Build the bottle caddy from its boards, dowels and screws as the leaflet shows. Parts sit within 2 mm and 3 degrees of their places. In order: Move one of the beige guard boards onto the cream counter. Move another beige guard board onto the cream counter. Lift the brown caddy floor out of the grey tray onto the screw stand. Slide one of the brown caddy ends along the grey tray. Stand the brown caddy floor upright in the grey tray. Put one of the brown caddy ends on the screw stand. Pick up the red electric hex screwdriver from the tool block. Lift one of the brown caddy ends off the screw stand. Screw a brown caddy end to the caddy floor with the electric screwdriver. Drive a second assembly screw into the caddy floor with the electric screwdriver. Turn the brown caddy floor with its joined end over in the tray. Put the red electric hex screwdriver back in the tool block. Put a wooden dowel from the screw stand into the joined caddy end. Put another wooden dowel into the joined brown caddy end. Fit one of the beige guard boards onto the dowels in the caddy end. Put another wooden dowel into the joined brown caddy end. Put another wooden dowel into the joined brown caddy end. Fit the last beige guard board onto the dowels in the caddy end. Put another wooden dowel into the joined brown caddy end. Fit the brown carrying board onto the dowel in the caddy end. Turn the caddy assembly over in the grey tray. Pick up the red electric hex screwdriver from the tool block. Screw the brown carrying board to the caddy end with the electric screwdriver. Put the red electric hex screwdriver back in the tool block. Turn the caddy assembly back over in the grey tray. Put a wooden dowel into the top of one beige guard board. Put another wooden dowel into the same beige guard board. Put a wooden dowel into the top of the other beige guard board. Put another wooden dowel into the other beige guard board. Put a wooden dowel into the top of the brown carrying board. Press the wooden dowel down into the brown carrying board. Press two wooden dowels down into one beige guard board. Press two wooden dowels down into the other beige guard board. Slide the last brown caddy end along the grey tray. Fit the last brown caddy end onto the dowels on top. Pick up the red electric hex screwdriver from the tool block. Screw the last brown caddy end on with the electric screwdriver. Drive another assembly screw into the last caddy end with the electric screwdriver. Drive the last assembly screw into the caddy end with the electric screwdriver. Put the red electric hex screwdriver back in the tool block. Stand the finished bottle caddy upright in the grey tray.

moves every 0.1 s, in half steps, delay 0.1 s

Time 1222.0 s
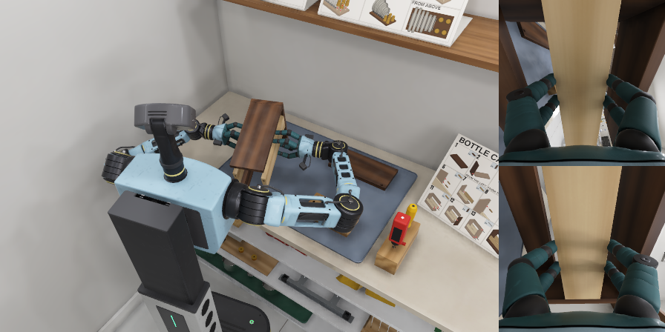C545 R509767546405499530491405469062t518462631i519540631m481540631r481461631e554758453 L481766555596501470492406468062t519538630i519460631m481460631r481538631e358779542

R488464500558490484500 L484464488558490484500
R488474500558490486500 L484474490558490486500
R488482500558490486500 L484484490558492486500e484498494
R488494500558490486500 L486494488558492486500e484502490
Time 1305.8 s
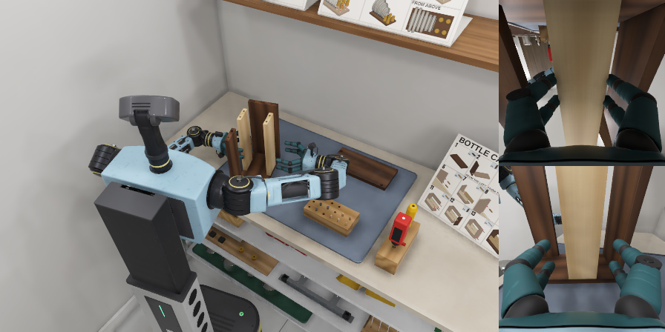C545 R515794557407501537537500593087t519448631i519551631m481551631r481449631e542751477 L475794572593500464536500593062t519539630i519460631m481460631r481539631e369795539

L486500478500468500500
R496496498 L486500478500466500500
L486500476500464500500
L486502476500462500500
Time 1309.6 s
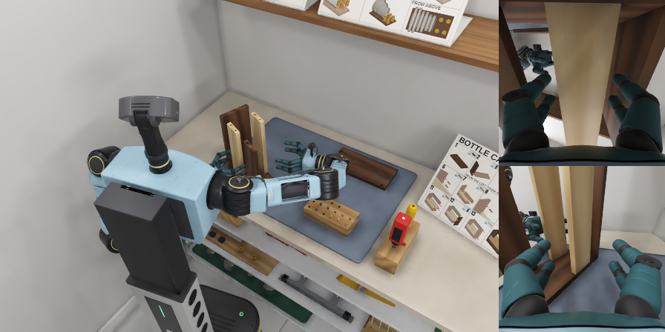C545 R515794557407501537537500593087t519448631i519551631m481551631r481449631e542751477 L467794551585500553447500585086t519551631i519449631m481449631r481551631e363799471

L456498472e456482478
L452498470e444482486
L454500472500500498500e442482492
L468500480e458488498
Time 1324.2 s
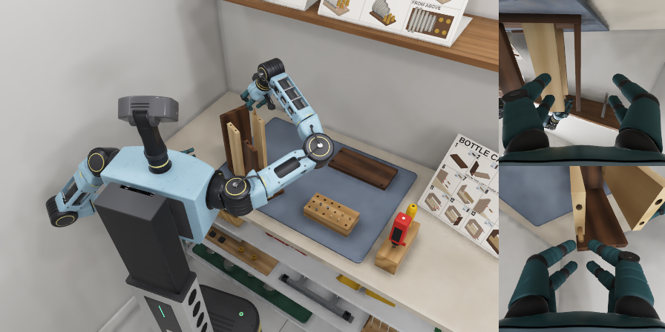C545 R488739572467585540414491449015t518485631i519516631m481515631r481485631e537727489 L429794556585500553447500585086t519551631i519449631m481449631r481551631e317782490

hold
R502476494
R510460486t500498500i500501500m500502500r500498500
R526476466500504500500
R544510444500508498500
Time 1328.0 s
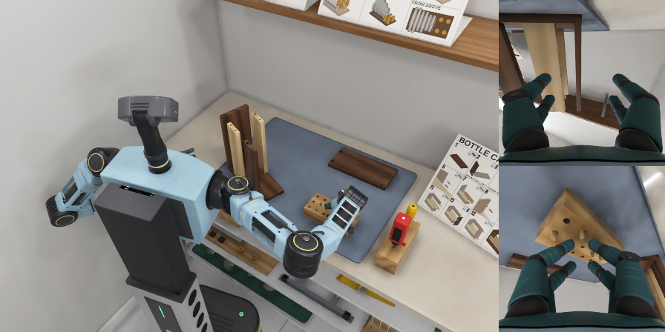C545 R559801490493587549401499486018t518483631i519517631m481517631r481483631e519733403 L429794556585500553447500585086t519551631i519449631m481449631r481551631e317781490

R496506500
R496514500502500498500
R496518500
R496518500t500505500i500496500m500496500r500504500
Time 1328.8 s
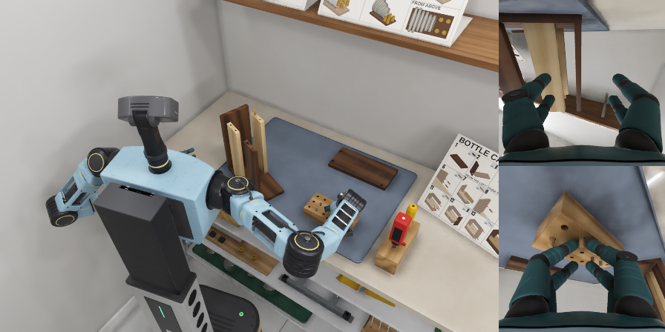C545 R558805490493586550401500486009t518488631i519513631m481513631r481487631e519733403 L429794556585500553447500585086t519551631i519449631m481449631r481551631e317781490

Rt500505500i500496500m500496500
Rt500501500i500501500m500496500r500504500
Rm500496500r500504500
Rm500496501
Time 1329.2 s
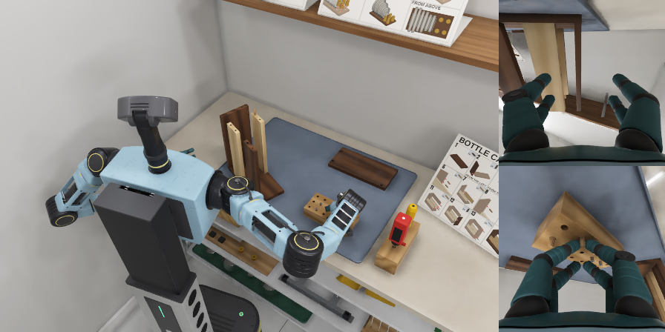C545 R558805490494586550401500486005t518491632i519512631m481509631r481491631e519733403 L429794556585500553447500585086t519551631i519449631m481449631r481551631e317781490

Rm500496500r500504500
Rt500502499i500497499m500498499r500502499
Rt500506498i500492497m500494496r500506497
Rt501509496i500487495m500489494r500511494
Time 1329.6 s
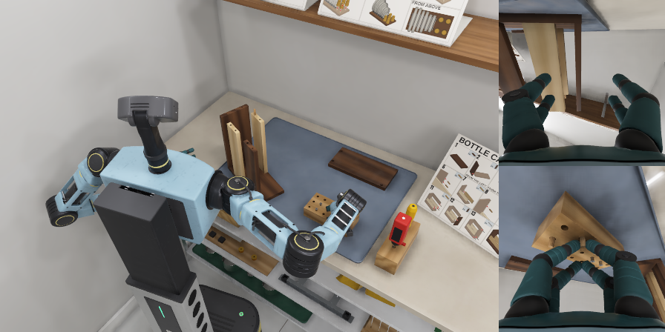C545 R558805490494586550401500486005t518491631i519512631m481507631r481493631e519733403 L429794556585500553447500585086t519551631i519449631m481449631r481551631e317781490

Ri500487495m500488494r500511494
Ri500487495r500511495
Rt500507497i500489496m500490495r500509496
R498498500i500487495m500489495r500510495
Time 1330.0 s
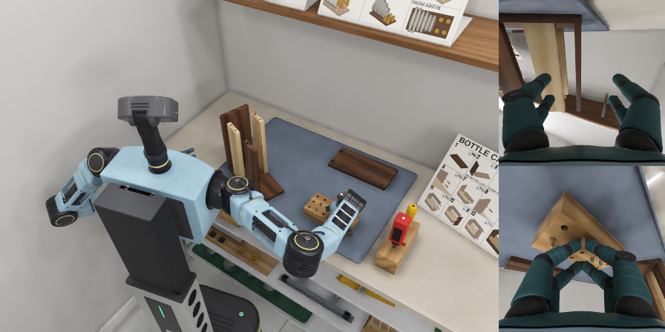C545 R558805490493586550401500486002t519493630i519511630m481506630r481494630e519733403 L429794556585500553447500585086t519551631i519449631m481449631r481551631e317781490

R498490500i500488495e498506500
R498480500t500506498i500489496m500491496r500509496e496504498
R498468500t500504499i500493498m500495498r500505498e492502494
R496462502t500503499i500495498m500496498r500503499e492498494
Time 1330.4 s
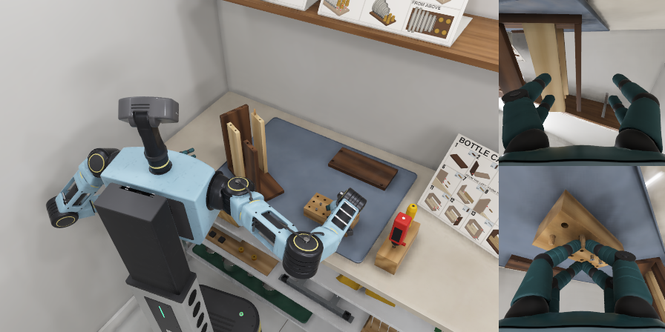C545 R558803490493586550401500486003t519492631i519511631m481506630r481494630e519734403 L429794556585500553447500585086t519551631i519449631m481449631r481551631e317782489

R484460516500498500500e498498498
R472458532500496500500
R456454550500492500500
R444446562500490500500
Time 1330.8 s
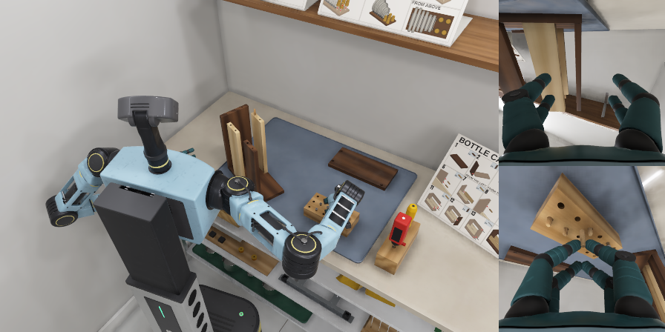C545 R555796493493586550401500485004t519492631i519512631m481506630r481493630e518733402 L429794556585500553447500585086t519551631i519449631m481449631r481551631e317781490

R433438574500488500500
R425430585500486500500t500504498i501493497m500494497r500505497e538502532
R421424591500486500500t500505498i501491497m500493497r500507497e548506544
R419420593502486502500t500506497i501490496m500492496r500508496e556510560
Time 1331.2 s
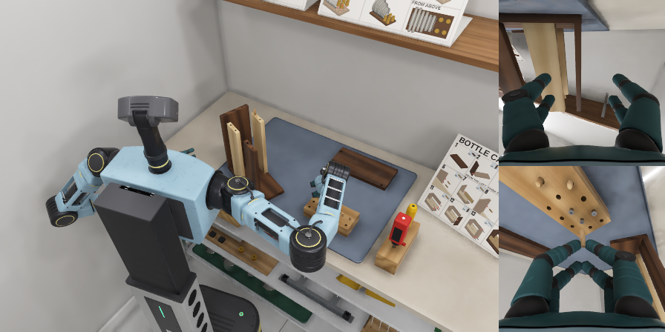C545 R544785505490587549402501478003t519492631i519512631m481506630r481493630e523732406 L429794556585500553447500585086t519551631i519449631m481449631r481551631e317782490

R417418595502486502500t500507497i501489496m500491496r500509496e563508572
R415420595502484502500i501488495m500489495r500510495e567510588
R415420595502484500500t500507497i501487495r500511495
R415420595502484500500i501487495
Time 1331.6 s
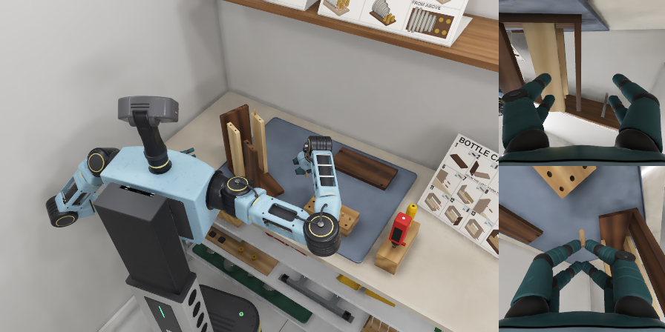C545 R530772521485587548405500470003t519492631i519511631m481505630r481494630e533734418 L429794556585500553447500585086t519551631i519449631m481449631r481551631e317782490

R415418595502486500500i501488495
R415418595502486502500
R415420595500486502500
R415420593502484502500
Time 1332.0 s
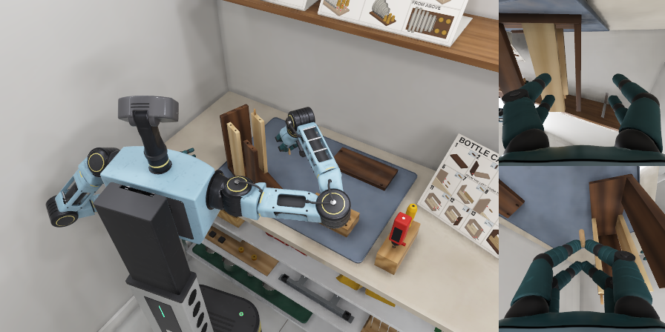C545 R516758538481587546407500462002t519492631i519511631m481505630r481494630e543735439 L429794556585500553447500585086t519551631i519449631m481449631r481551631e317782490

R417420591502486500500i501488494
R419422587502486500500
R425430579502488500500
R433440568502488500500i501488495
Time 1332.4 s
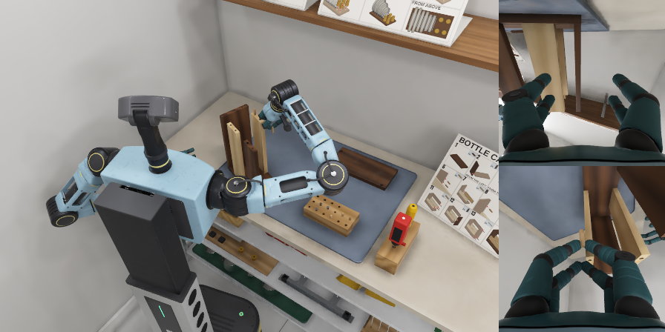C545 R502745553477587544411500454002t519492631i519511630m481505630r481494630e545732466 L429794556585500553447500585086t519551631i519449631m481449631r481551631e317782490

R444458556502490500500
R458476544i501488495
R474500528502496500500i501488495
R486514512i501488495
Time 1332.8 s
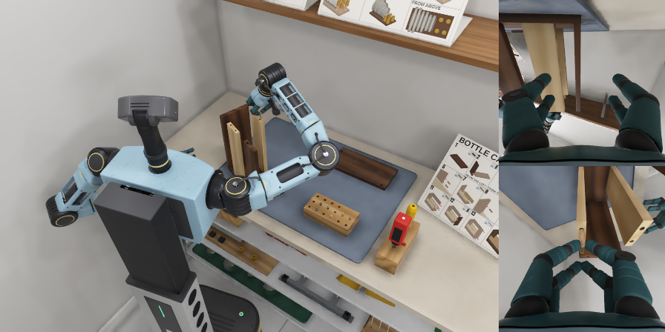C545 R493738563475587543414500449002t519492631i519511630m481505630r481494630e541728482 L429794556585500553447500585086t519551631i519449631m481449631r481551631e317782490

R496516502t500505498i501491497m500493497r500507497
Rt500503499i502495498m500496498r500503499
Ri502495498
Ri502494497
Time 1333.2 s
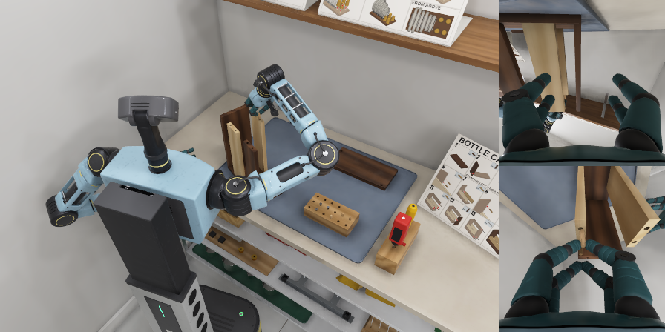C545 R492740564475587543414500449003t519492631i519511631m481506630r481494630e540729483 L429794556585500553447500585086t519551631i519449631m481449631r481551631e317781490

Ri502494498
Ri502494498
Ri502494498
Ri502494498
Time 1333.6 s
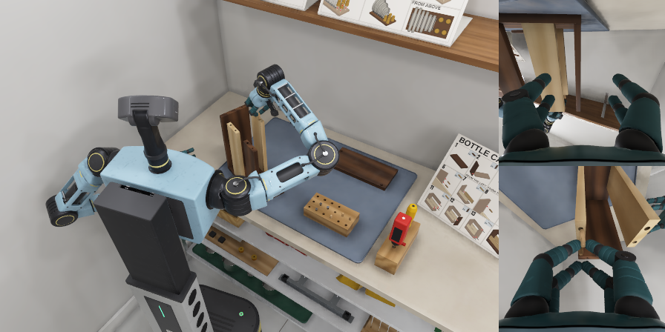C545 R492740564475587543414500449004t519492631i519512631m481506630r481493630e540729483 L429794556585500553447500585086t519551631i519449631m481449631r481551631e317782490

R500500496i502494498
Ri502494498
Ri502494498
Ri502494498
Ri502494497
Ri502494497
Ri502494498
R500498500498500502500i502494498
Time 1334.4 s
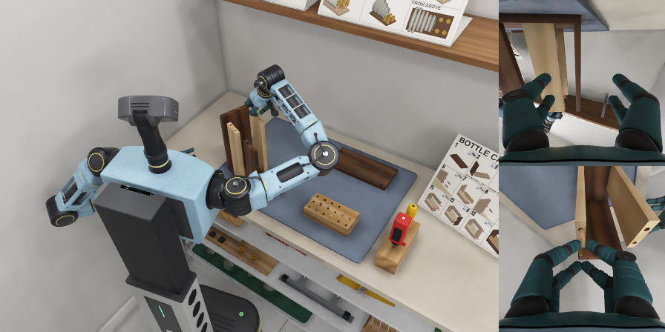C545 R492740564475587543414500449003t519492631i519512630m481506630r481493630e541729483 L429794556585500553447500585086t519551631i519449631m481449631r481551631e317782490

R502500502494500506500i502494498
R504502504492500508500i502494498
R504506504492500508500i502494498
R502508502i502494498
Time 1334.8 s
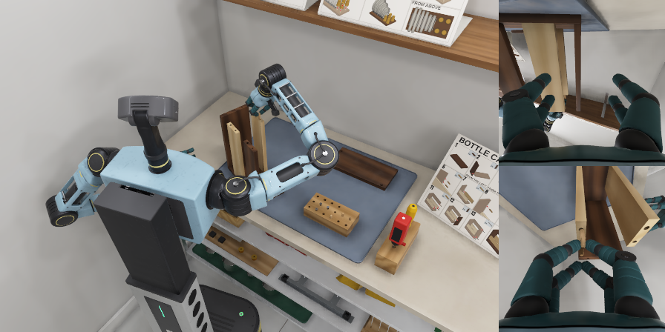C545 R492741565472587541414497449004t519492631i519512631m481506630r481493630e540729484 L429794556585500553447500585086t519551631i519449631m481449631r481551631e317782490

R500510500i502494498e500496498
R498508498i502494498
Ri503494498
Ri503494498
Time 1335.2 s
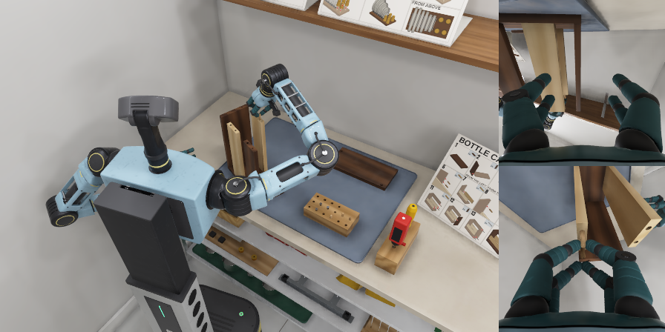C545 R493742565470587539414494449003t519492631i519512631m481506630r481493630e540729484 L429794556585500553447500585086t519551631i519449631m481449631r481551631e317782490

Ri503492497m500494498r500505498
Rt500505498i503491496m500493497r500507497
Ri503490496m500492496r500508496
Ri502492497m500494497r500507497
Rt500501499i501498499m500498499r500502499
Rt500499500i500501500m500501500r500498500
Rt500497500i500504500m500503500r500496500
Rt500495500i500505500m500505500r500495500
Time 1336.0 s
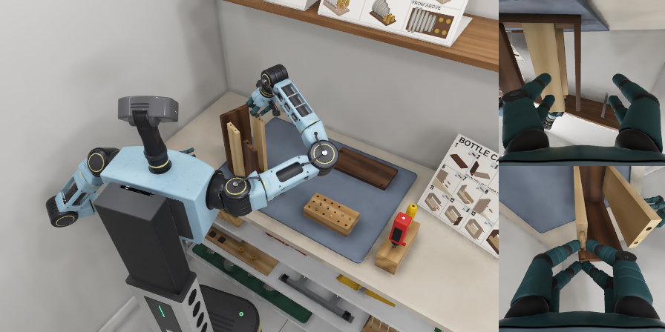C545 R493742565470587539414494449005t518491631i519512630m481507630r481493630e540729483 L429794556585500553447500585086t519551631i519449631m481449631r481551631e317782490

Rt500493500i500507500m500508500r500494500
Rt500495500i500503500
Ri500499500r500496500
hold
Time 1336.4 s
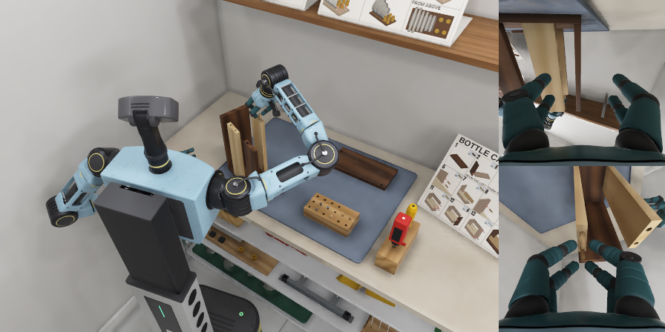C545 R493743565470587539414494449017t518485631i519518631m481513631r481487630e540729483 L429794556585500553447500585086t519551631i519449631m481449631r481551631e317782490

Rr500498501
hold
R500494498
R500486498
R498480498
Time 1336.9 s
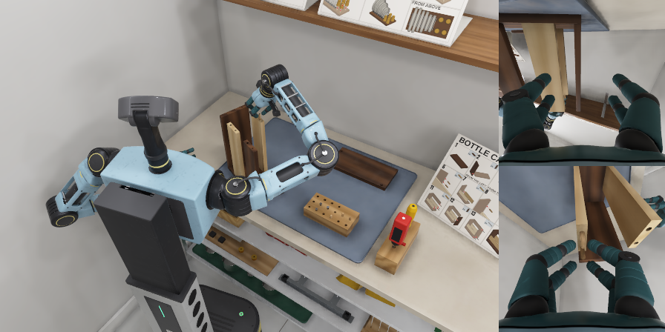C545 R493742565470587539414494449015t518484631i519516630m481515631r481484631e540729483 L429794556585500553447500585086t519551631i519449631m481449631r481551631e317782490

R498478496i500500501
R498484498
hold
R500496498
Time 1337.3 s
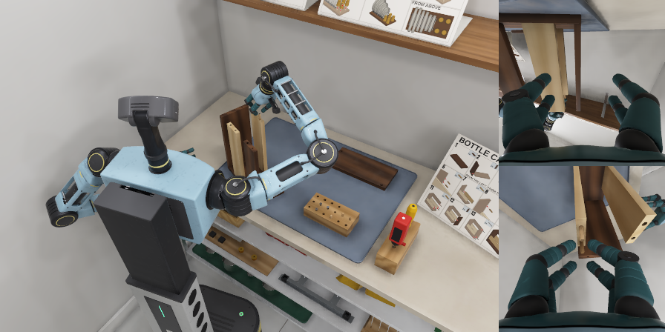C545 R493739565470587539414494449015t518484631i519516631m481515631r481484631e540728484 L429794556585500553447500585086t519551631i519449631m481449631r481551631e317782490

hold
hold
R502476494
R510462486500502500500t500499501i500501500m500502501r500499500
R528476468500504500500
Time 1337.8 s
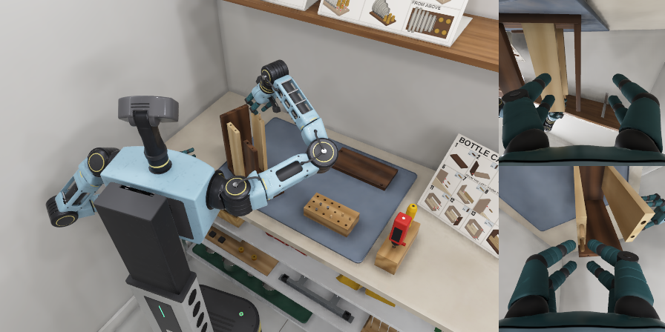C545 R493737565470587539414494449015t518484631i519516631m481515631r481484631e540727484 L429794556585500553447500585086t519551631i519449631m481449631r481551631e317782490

R548510448500508498500t500499500
R565544432500510498500m500501500
R579562419500512498500
R585572413500514498500
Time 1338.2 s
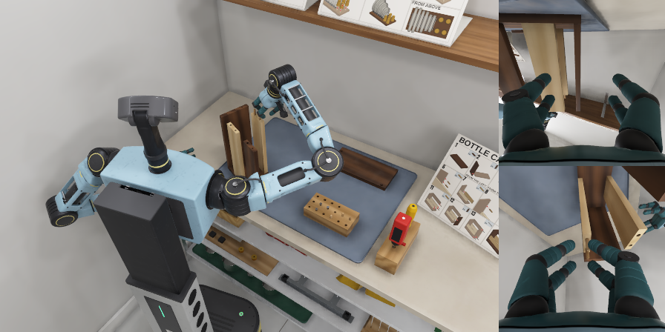C545 R501739556473587541412495453017t518483631i519517631m481517631r481483631e543729476 L429794556585500553447500585086t519551631i519449631m481449631r481551631e317782490

R585576409500514498500
R585576409500514498500
R585576409500512498500
R585576409500512498500
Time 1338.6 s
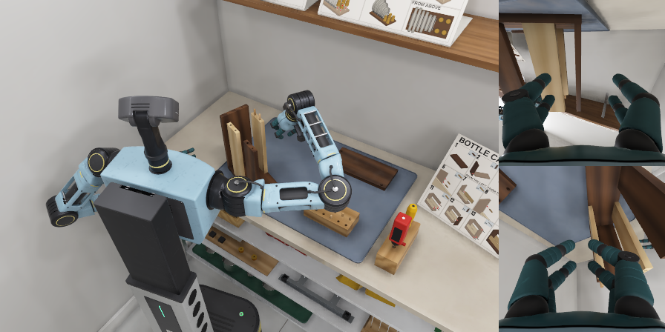C545 R517752542477587544408496461017t518483631i519517631m481517631r481483631e546734452 L429794556585500553447500585086t519551631i519449631m481449631r481551631e317782490

R587576409500514498500
R585576409500514498500
R585576409498514496500e449492396
R585576409500514496500e445494408
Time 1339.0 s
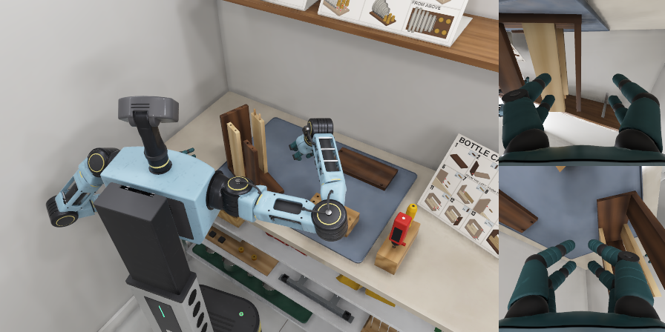C545 R532766527481587546405497468017t518483631i519517631m481517631r481483631e540734429 L429794556585500553447500585086t519551631i519449631m481449631r481551631e317782490

R585576409500514496500e447496424
R587576409500514498500
R587576409500514498500
R585576411500514496500
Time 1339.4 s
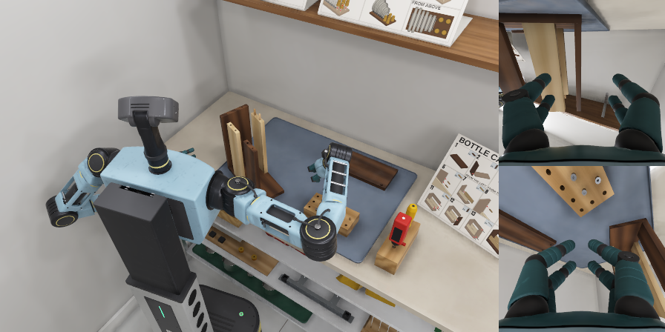C545 R547779511486586548403498476017t518483631i519517631m481517631r481483631e530733414 L429794556585500553447500585086t519551631i519449631m481449631r481551631e317782490

R581572415498514496500
R573566421498512496500e478502478
R563558432498512498500e486508486
R552552444500510498500e490510490
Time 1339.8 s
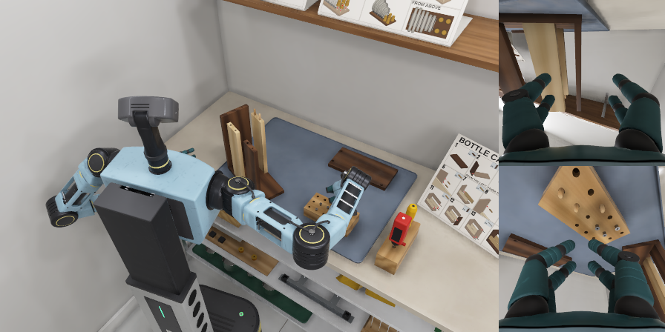C545 R562791497491587549401499483017t518483631i519517631m481517631r481483631e525732408 L429794556585500553447500585086t519551631i519449631m481449631r481551631e317782490

R540544458
R524540474500504498500
R512532486
R502520496
